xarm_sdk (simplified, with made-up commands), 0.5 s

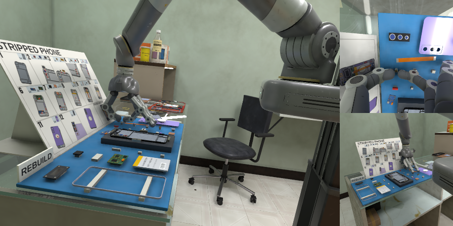R 634 74 23, 1 1 -100, -97 -26 -1, 6, tips 0 -16 158, 30 119 162, 0 13 160, -30 124 157. Base. Camera 192 749 240, 34 -92 -21, -93 -37 10
arm.set_servo_cartesian([634.0, 73.5, 23.0, -179.6, 0.2, -75.0])
arm.set_gripper_position(34)
arm.move_thumb(0.0, -16.0, 158.0)
arm.move_index(30.3, 118.8, 162.1)
arm.move_middle(0.0, 13.5, 159.9)
arm.move_ring(-30.3, 124.4, 157.0)
base.move(0.0, 0.0, 0.0)

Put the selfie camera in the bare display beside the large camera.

arm.set_servo_cartesian([633.9, 73.6, 22.1, -179.5, 0.2, -75.0])
arm.set_gripper_position(0)
arm.move_thumb(0.0, -11.0, 158.0)
arm.move_index(30.3, 124.4, 156.5)
arm.move_middle(0.0, 8.5, 159.9)
arm.move_ring(-30.3, 124.3, 157.1)
base.move(0.1, 0.0, 0.0)
